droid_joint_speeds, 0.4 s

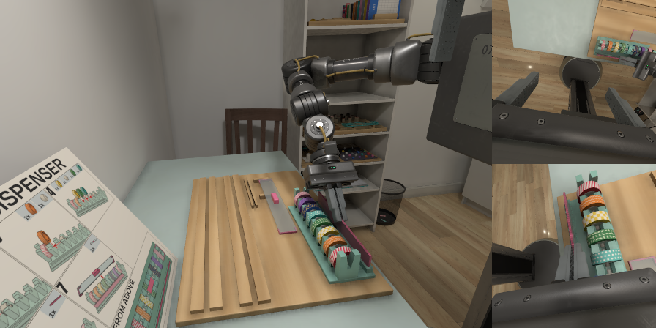R joints 85 39 -108 127 -32 -6 -106, 383 -58 60, -5 68 -73, 100 7 0, 3. L joints 158 25 -117 123 -59 53 -172, 365 174 391, 0 0 -100, 0 -100 0, 110. Torso joints 705. Camera 607 422 389, -4 -93 -37, -100 6 -4

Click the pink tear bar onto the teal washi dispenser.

[-0.08, 0.04, 0.00, -0.03, 0.07, 0.00, -0.12, 1.00, 0.00, 0.00, 0.00, 0.00, 0.00, 0.00, 0.00, 0.00, 0.000]
